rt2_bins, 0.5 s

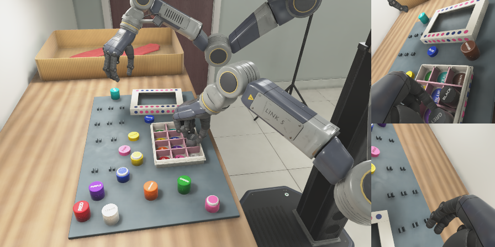R 642 -218 111, 0 0 -100, 77 64 0, 40, tips 15 19 124, 24 74 125, 6 74 125, -9 40 66, -21 39 59. L 463 65 55, 0 0 -100, -71 71 0, 14, tips 15 -26 124, 15 -67 125, 7 -44 63, -10 -42 56, -22 -42 51. Base. Camera 591 648 513, -15 -80 -57, -99 17 3

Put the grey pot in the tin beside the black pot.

0 128 128 128 128 128 128 150 128 128 128 128 128 128 128 128 128 128 128 128 128 128 128 128 128 125 128 128 128 195 127 138 129 127 118 129 128 128 130 128 129 129 128 129 130 128 128 128
